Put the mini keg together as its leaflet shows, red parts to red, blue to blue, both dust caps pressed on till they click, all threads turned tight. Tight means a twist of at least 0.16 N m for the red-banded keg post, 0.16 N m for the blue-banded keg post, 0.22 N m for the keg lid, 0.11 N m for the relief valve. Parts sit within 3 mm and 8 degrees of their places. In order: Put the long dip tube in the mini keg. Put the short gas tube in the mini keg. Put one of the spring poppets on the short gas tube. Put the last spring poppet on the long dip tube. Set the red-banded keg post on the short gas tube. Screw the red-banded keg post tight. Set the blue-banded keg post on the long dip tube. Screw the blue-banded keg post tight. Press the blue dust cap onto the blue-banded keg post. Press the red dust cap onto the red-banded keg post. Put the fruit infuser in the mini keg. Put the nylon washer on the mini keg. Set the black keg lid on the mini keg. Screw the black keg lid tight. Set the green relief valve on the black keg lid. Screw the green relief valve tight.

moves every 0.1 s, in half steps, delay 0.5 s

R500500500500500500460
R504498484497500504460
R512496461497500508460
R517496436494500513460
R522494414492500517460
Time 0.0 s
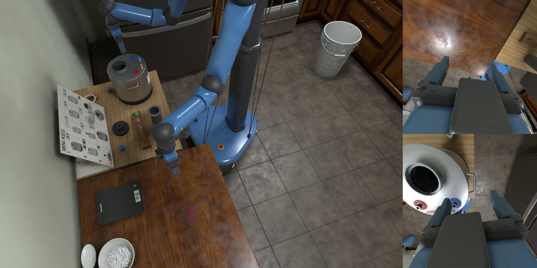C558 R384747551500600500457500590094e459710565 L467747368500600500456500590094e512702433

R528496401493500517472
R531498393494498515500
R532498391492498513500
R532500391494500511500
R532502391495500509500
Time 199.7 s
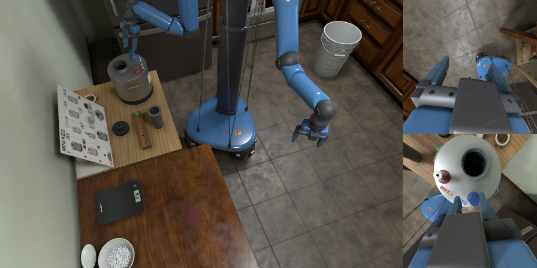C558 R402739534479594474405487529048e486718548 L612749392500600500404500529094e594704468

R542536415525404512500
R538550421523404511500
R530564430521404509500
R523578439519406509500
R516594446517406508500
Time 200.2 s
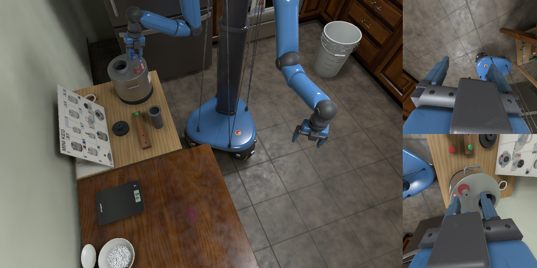C558 R413738508479596483424473441049e487718552 L612749392500600500404500529094e594704468

R511606455517414507500
R505612466513430506500
R501610476509446505500
R502600488506464503500
R501586494502480500500
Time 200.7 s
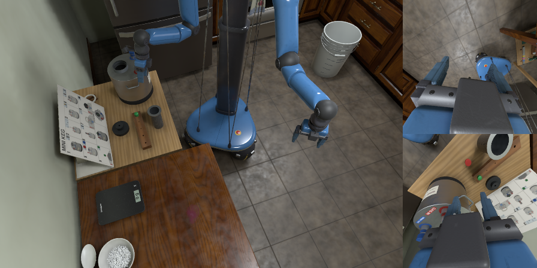C558 R422755488482598487504488401049e484718553 L612749392500600500404500529094e594704468

R498566498500492500500
R500544500
R500520502
R500506502
hold
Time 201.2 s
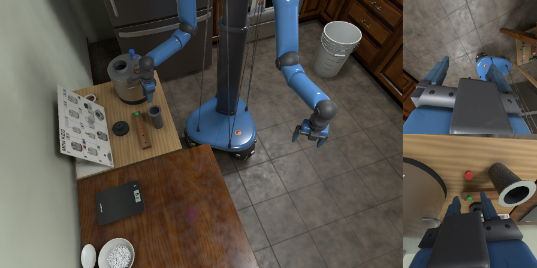C558 R423784481484598490555500417049e481719550 L612749392500600500404500529094e594704468

hold
R500516500
R498536500500498500500
R498546500
R498548500
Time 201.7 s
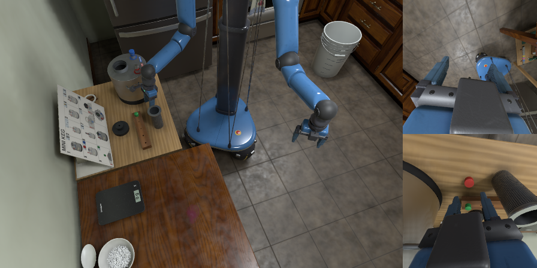C558 R423792481484598489557500418049e481719549 L612749392500600500404500529094e594704468

R500548500
R500548500
R500540500
R500528500
R500516500
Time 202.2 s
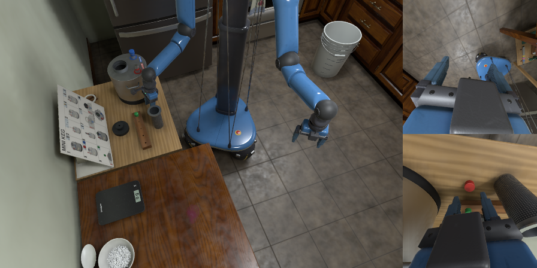C558 R423800481485598489557500418049e479719547 L612749392500600500404500529094e594704468

R500504500
hold
hold
R500500500500500500460
R500500500500500500460
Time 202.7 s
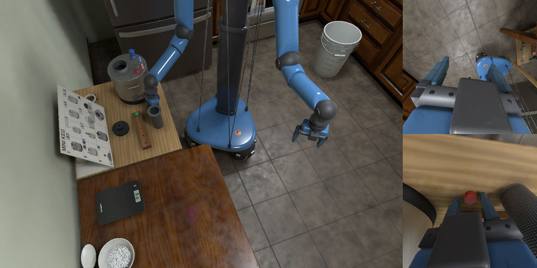C558 R423811481485598489557500418049e476718544 L612749392500600500404500529094e594704468

R500498500500500500460
hold
hold
R500500500500500500464
hold
hold
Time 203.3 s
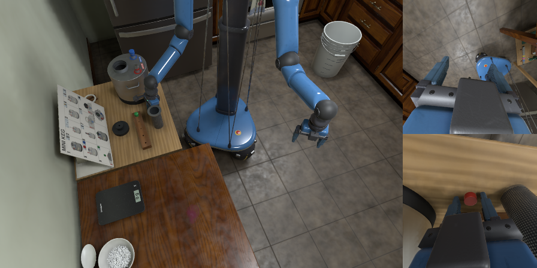C558 R423811481485598489557500418049e477718544 L612749392500600500404500529094e594704468

R500496500
R500480500
R500464500
R500456500
R502454502
R500454502
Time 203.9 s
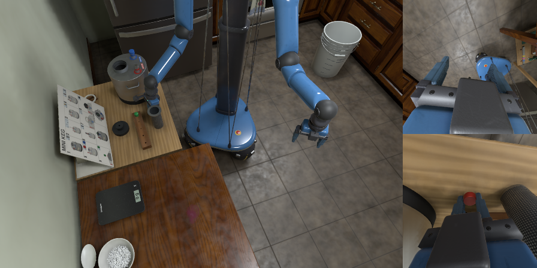C558 R423811481485598489557500418029e477718544 L612749392500600500404500529094e594704468

R500456500
R500456500
R500452500
R499440504500502500500
R501426508500504500500
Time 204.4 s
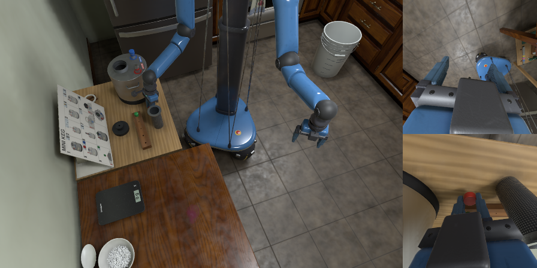C558 R423799481484598489557500418029e480719548 L612749392500600500404500529094e594704468

R501410518500508498500
R500398528500512498500
R497394538502516498500
R492396541502518500500
R478398541497522506500
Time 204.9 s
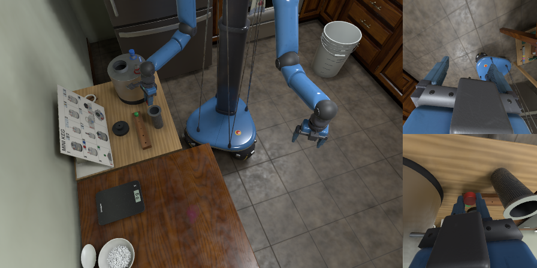C558 R423783482484598489556500417029e482719551 L612749392500600500404500529094e594704468

R463404543497528510500
R454422556497530508500
R448442569497530504500
R457468577502528498500
R471490575505522495500
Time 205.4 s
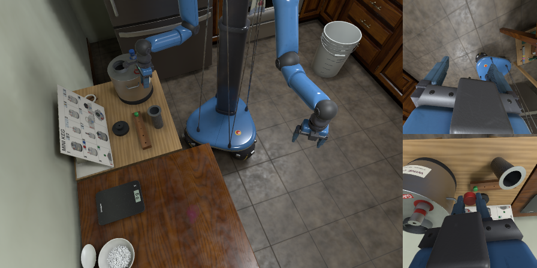C558 R421754491481598490543499410029e485718553 L612749392500600500404500529094e594704468

R482510558505516493500
R489520537505510495500
R495514518
R499504506
hold
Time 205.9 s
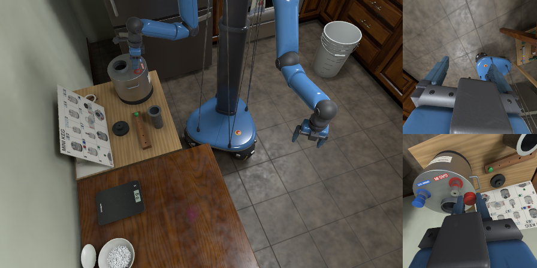C558 R410741509478598494519499402029e484718550 L612749392500600500404500529094e594704468

hold
R502506502
R503512505
R503516505498500498500
R502516502
R500516500500500500500
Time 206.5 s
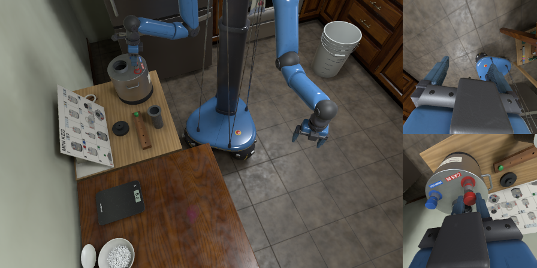C558 R409744514481598497514500401029e484718550 L612749392500600500404500529094e594704468

R500514500
R500514500
R500516502
R500514502
R500514502
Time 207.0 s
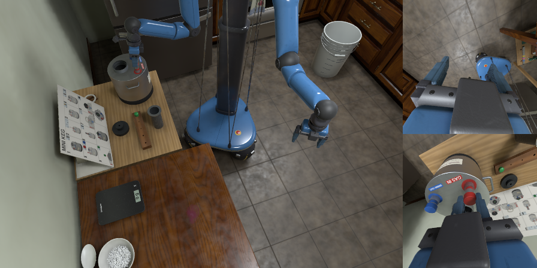C558 R409747515482598497514499401029e486718551 L612749392500600500404500529094e594704468

R500514500
hold
R500508502
R500500502
R500498502
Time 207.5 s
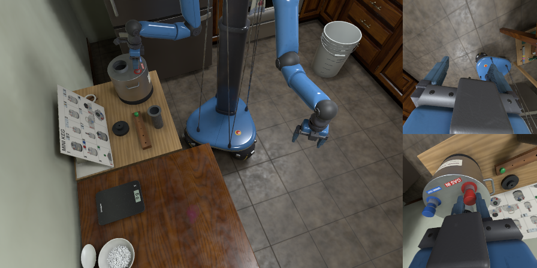C558 R409750515481598497514500401029e487718552 L612749392500600500404500529094e594704468

R500496500
hold
hold
hold
hold
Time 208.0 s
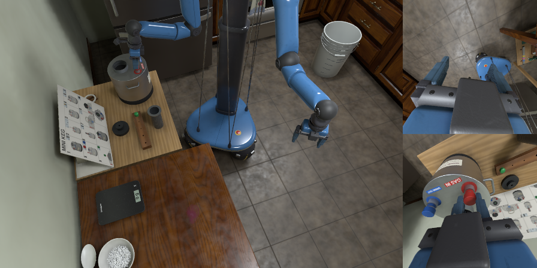C558 R409750515481598497514500401029e487718552 L612750392500600500404500529094e594704468

R500500500
hold
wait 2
R500500500500500500514
hold
hold
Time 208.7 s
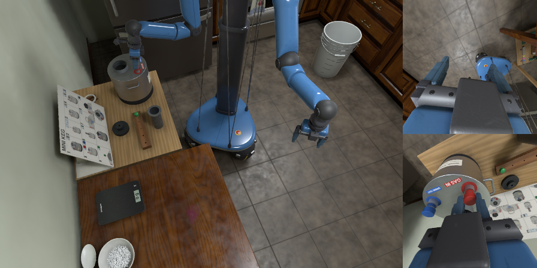C558 R409750515481598497514500401029e487718552 L612749392500600500404500529094e594704468

hold
hold
hold
R500492500
R500472502
R503460492
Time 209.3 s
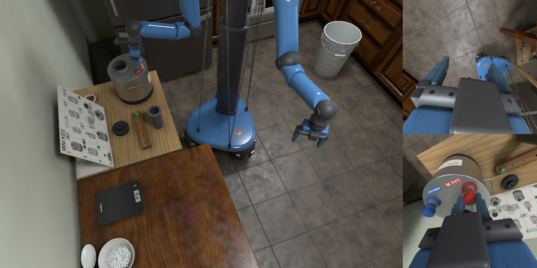C558 R409750515481598497514500401042e487718552 L612749392500600500404500529094e594704468

R511464467
R521480438500500500470
R530504415
R538524404
R544540403499500496500
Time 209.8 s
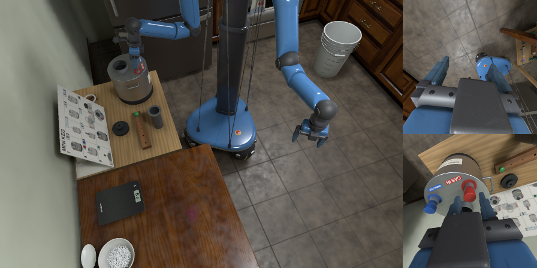C558 R409745514481598497514499401043e485718551 L612749392500600500404500529094e594704468

R548552406497500492500
R547558410497500490500
R547562414500500488500
R544562415500500486500
R540558419500500484500
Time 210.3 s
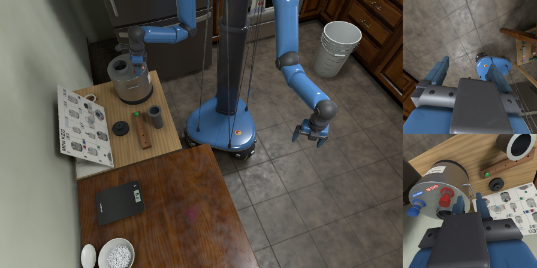C558 R418748492482598497514500401015e480719548 L612749392500600500404500529094e594704468

R533550428502500486500
R524546443502500488500
R515542464501500490500
R509532481
R503516494
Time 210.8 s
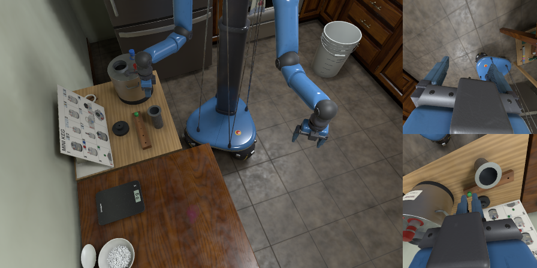C558 R431764468493600498514499401013e474718538 L612749392500600500404500529094e594704468

hold
hold
hold
R500518500
R500536500
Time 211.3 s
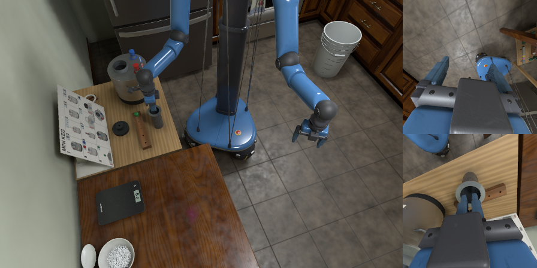C558 R435774459500600500514500401013e471717531 L612749391500600500404500529094e594704468

R500538500
R500532500
R500518500
hold
hold
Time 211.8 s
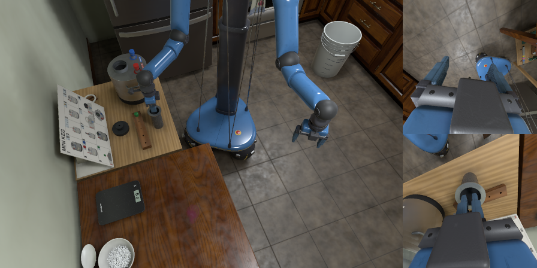C558 R435778459500600500514500401013e471717531 L612749392500600500404500529094e594704468

R500500500500500500516
hold
hold
hold
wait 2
R500496502
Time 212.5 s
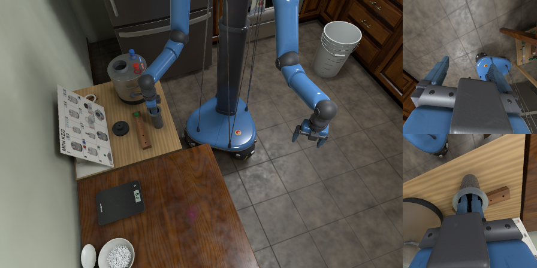C558 R435782459500600500514500401013e471716530 L612749392500600500404500529094e594704468

R500482502
R500466500
R500454500
R500452500
R500468500
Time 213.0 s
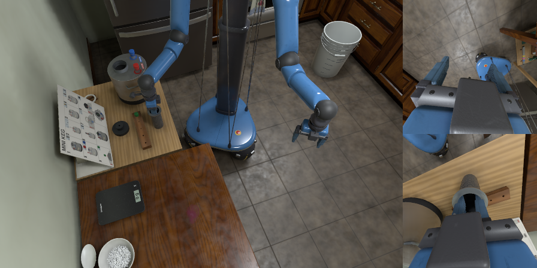C558 R435782459500600500514500401026e471717530 L612749392500600500404500529094e594704468

R500488500
hold
hold
R500498500
B499500500
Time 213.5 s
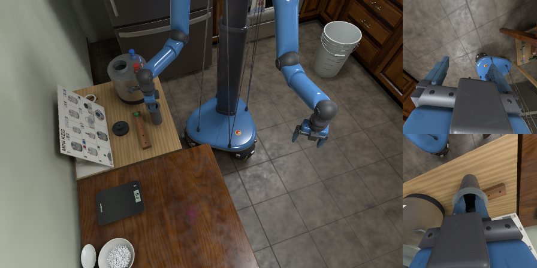C558 R435772459500600500514500401026e471717531 L612749392500600500404500529094e594704468

B498500500
B496500500
B495501500
B494501500
B494500500
B493500500
B492501500
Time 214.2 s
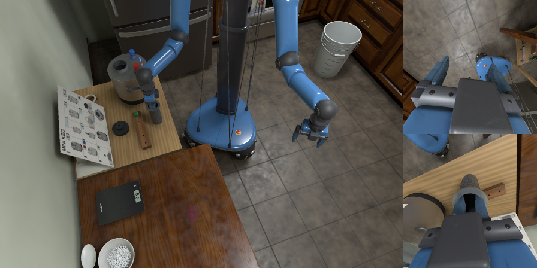C558 R435771460500600500514500401026e471717531 L612749392500600500404500529094e594704469

B491501499
B490501499
B490501500
B490501500
B489500500
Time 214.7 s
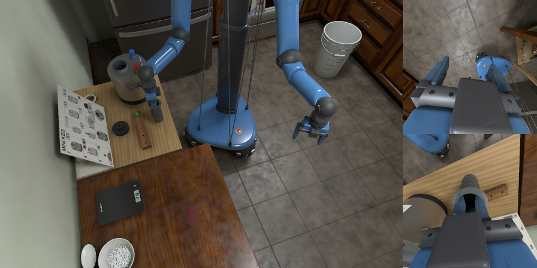C558 R436771463500600500514500401026e473717535 L614749396500600500404500529094e596704473

B489500500
B490501500
B491501499
B491501499
B491501500
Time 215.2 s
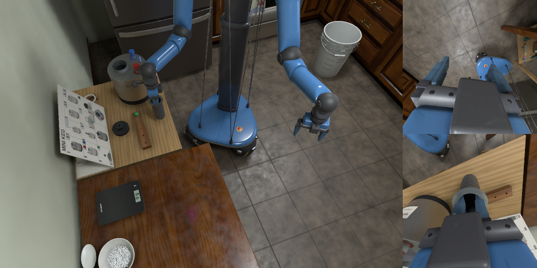C558 R438771469500600500514500401026e475717540 L616749401500600500404500529094e598704478

B491501500
B492500500
B494500500
B495500500
B496501500
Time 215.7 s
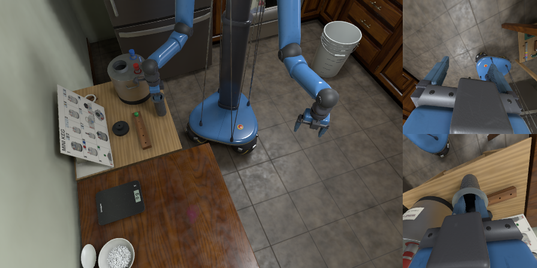C558 R440771474500600500514500401026e477717545 L617749406500600500404500529094e600704483

B496500500
hold
hold
B499501500
hold
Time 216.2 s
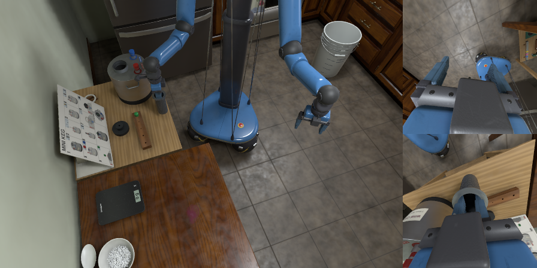C558 R441771477500600500514500401026e478717548 L618749409500600500404500529094e601704486

B498500500
B496500500
B494500500
B494501500
B493501500
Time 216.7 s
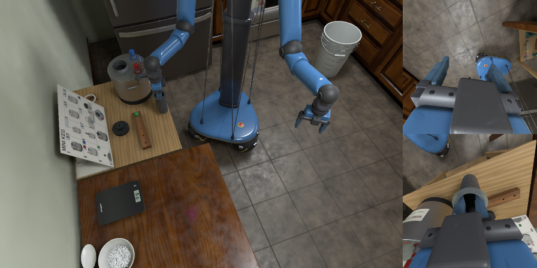C558 R442771478500600500514500401026e478717549 L619749410500600500404500529094e601704487

B492501499
B492500499
B491500500
B490501500
B490501500
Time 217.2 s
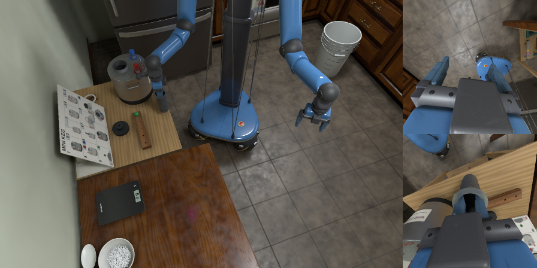C558 R443771481500600500514500401026e479717552 L620749413500600500404500529094e602704489

B490501500
B490501500
B490501499
B490500500
B490500500
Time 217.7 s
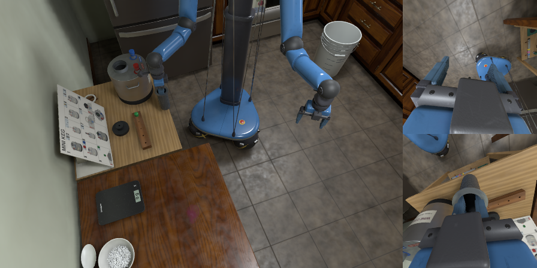C558 R444771486500600500513500401026e481717557 L621749417500600500404500529094e604704494

B491501500
B491501499
B492501500
B493501500
B494500500
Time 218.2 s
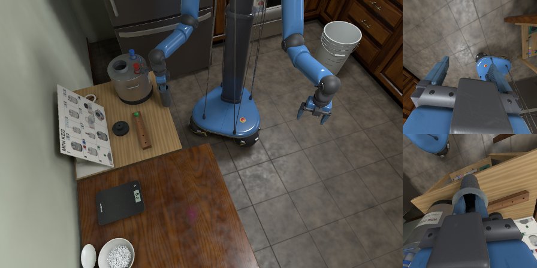C558 R446771491500600500513500401026e483717562 L623749422500600500404500529094e606704499

B494500500
B496500500
B497500500
hold
B499501500
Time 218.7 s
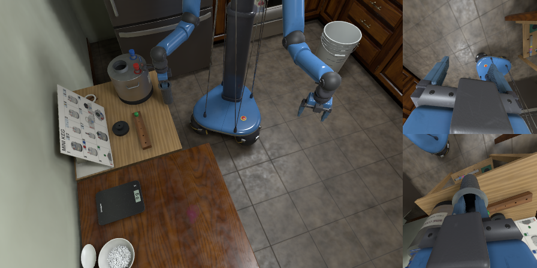C558 R448771495500600500513500401026e484717566 L625749426500600500404500529094e607704503

B499501499
B498500500
B497500500
B495500500
B494500500
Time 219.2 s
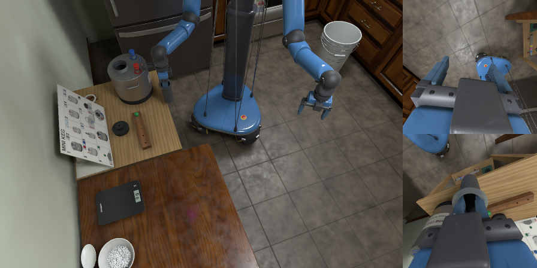C558 R448771497500600500513500401026e485717568 L625749428500600500404500529094e608704505

B493500500
B492501499
B492501500
B491501500
B490501500
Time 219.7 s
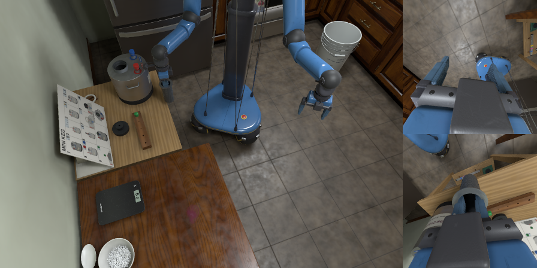C558 R449771498500600500513500401026e486717570 L626749430500600500404500529094e609704507

B490501500
B490501500
B490501499
B490500499
B491500500
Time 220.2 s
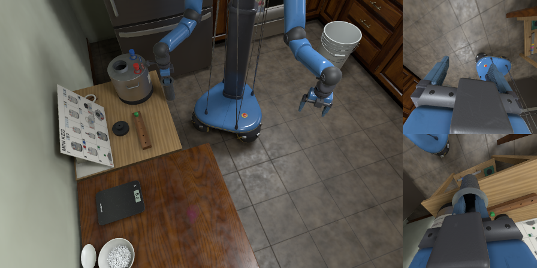C558 R451772503500600500513500401026e488717574 L628750434500600500404500529094e610704511

B491501500
B492501500
B493500500
B494500500
B495501500
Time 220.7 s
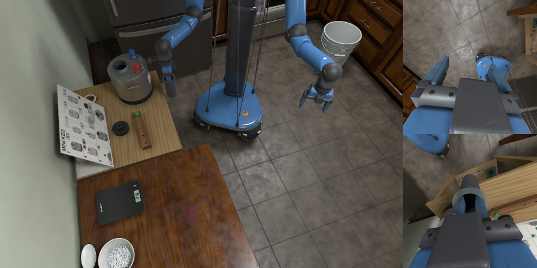C558 R453771508500600500513500401026e489717579 L630749439500600500404500530094e612704516

B496501500
hold
B499500500
B499500500
B497500500
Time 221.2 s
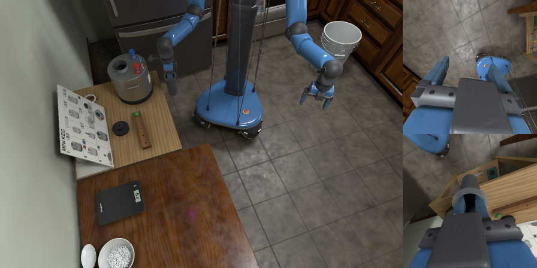C558 R454771512500600500513500401026e491717583 L631749443500600500404500530094e614704519

B495500500
B494500499
B492501499
B491501500
B490501500
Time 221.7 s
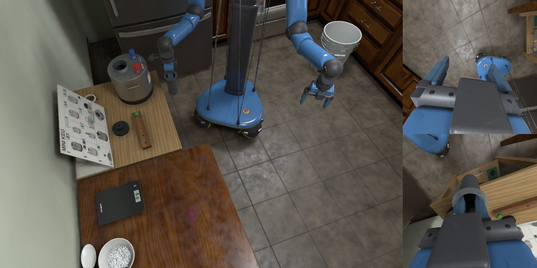C558 R454772513500600500513500401026e491717584 L631750443500600500404500530094e614704521

B491501500
B491501500
B492500500
B493500500
B494500500
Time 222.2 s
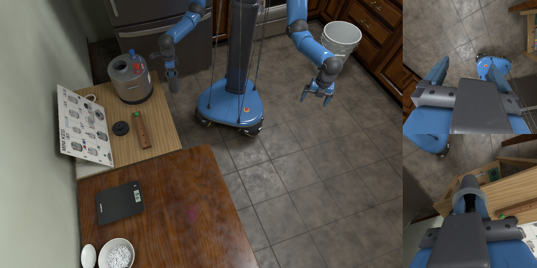C558 R456771517500600500513500401026e493717588 L633749448500600500405500530094e616704525

B496500500
hold
hold
hold
hold
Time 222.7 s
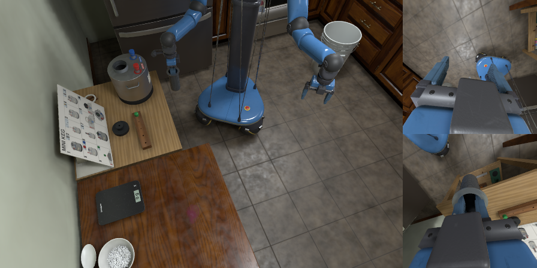C558 R457771521500600500513500401026e494717592 L634749452500600500405500530094e617704529

hold
hold
R494476497496500499500
R485450490490500499500
R471430478480500497500
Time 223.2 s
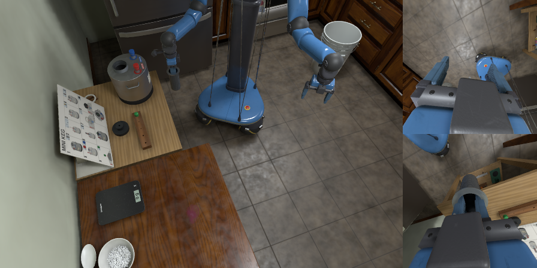C558 R457772521500600500513500401026e495717592 L634749452500600500405500530094e617704529

R456420467472500496500
R443414461466500497500
R433416458464500497500
R425420459466500499500
R419424460466500499500
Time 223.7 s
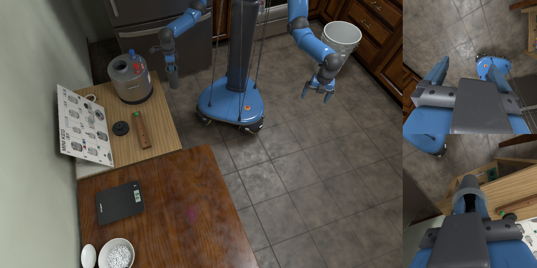C558 R454762519501600492513492401026e493716592 L634749452500600500405500530094e617704529

R413432461470502500500
R406438466473502502500
R401444474479502503500
R398448481487502504500
R398454495497502506500
